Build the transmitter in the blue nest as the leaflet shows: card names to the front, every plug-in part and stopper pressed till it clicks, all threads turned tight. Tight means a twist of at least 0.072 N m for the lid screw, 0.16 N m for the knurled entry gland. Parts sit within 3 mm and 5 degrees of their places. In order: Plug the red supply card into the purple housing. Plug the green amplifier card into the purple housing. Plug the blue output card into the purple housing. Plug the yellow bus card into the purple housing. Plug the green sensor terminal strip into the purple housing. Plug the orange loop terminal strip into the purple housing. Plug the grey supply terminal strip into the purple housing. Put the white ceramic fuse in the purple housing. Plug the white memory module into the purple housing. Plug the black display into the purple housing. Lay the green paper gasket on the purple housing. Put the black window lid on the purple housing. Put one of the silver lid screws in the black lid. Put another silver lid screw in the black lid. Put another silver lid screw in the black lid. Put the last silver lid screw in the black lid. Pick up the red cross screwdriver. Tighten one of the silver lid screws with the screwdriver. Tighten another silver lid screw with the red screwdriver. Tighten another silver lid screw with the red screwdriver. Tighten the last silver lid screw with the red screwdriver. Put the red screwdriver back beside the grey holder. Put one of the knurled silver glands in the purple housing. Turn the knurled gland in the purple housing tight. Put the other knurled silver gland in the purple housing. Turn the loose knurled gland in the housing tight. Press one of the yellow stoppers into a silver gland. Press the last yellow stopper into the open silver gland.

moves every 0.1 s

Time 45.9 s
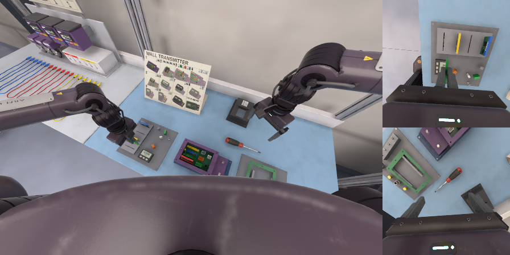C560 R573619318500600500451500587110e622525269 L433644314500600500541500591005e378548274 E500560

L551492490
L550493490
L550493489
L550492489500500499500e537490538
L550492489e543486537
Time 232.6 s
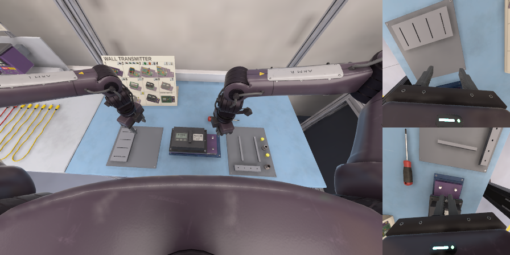C560 R532637325501600500520500402008e596541303 L435644334500600500541500591064e387542287 E500560

R473498532e467494517
R480516525
R490530513501500501500
R498536503
R502531499
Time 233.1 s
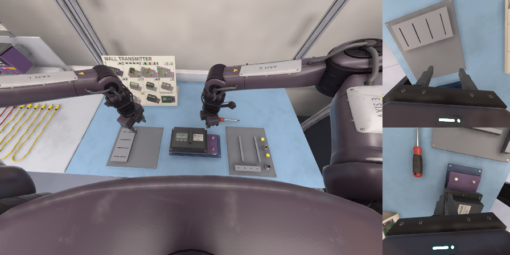C561 R523647336500600500520500402008e584545309 L436644333501600500541500591064e388542287 E500560

R502520499
R501510498
hold
hold
hold
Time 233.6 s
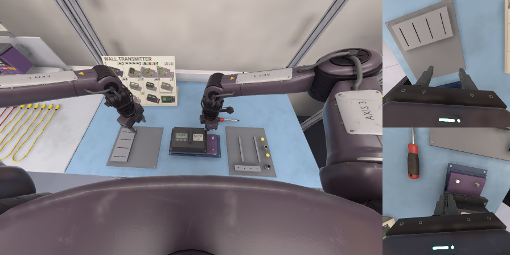C560 R523653336500600501520501402008e583548310 L435644333500600500541500591064e387542287 E500560

hold
hold
R502499499
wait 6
R499500498499500500500
R497502497
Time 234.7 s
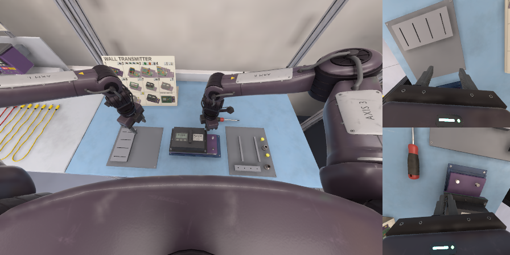C560 R523653336500600500520500402008e583548310 L435644333500600500541500591064e387542287 E500560

R498504498
R500505499
R500505498
R501505498
R501503499
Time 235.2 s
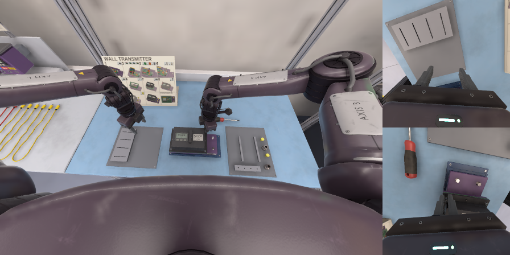C560 R522655335500600499520499402008e582550310 L435644333500600500541500591064e387542287 E500560

hold
hold
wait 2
R501502499
R501504499
hold
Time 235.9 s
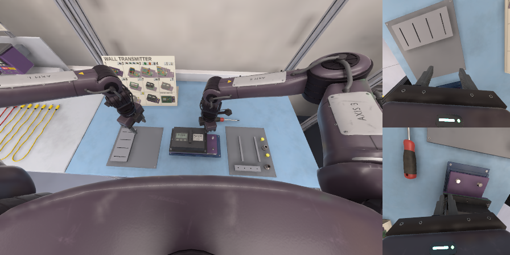C560 R522657335500600499520499402008e581551310 L435644333500600500541500591064e387542287 E500560

hold
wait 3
R501501499
R501503499
hold
hold
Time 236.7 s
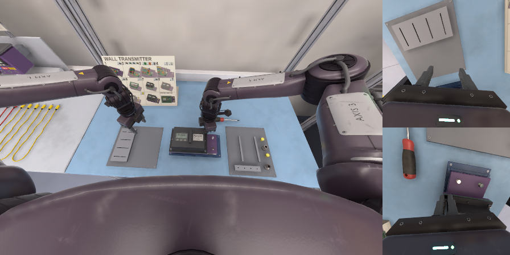C560 R522658335500600499520499402008e581552310 L435644333500600500541500591064e387542287 E500560

hold
hold
hold
R501500499500500500510
R501500499500500500507
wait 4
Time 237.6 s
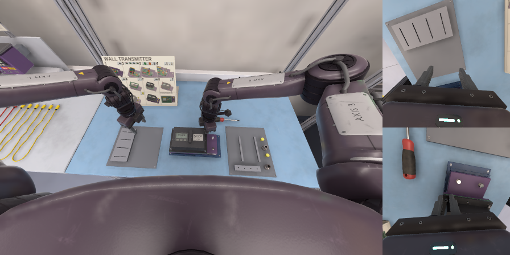C560 R522658335500600499520499402015e581552310 L435644333500600500541500591064e387542287 E500560

hold
hold
R501488499
R501475499
R501463499
R502458499500500500533
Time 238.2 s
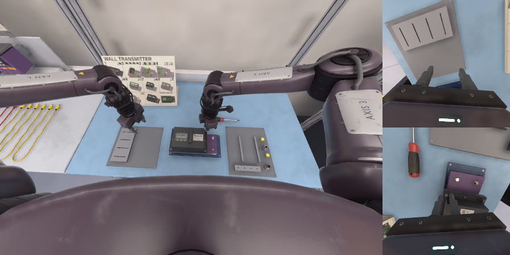C560 R522651335500600500520500402015e583547309 L435644333500600500541500591064e387542287 E500560

R507459505500501500500e506477496
R514467512500503501500e507474494
R523489521500505501500e508488495
R530511529500506502500e508504497
R534524533499507502500e508517499
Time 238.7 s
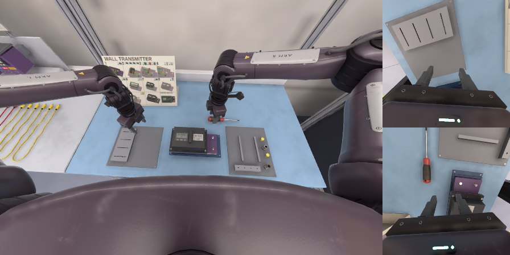C560 R529637343499600500515500401048e589539307 L435644334501600500541500591064e388542287 E500560

R534527533500507502500
R531528530500507502500
R529529527501506502500
R524529522501505501500
R517528517501505501500
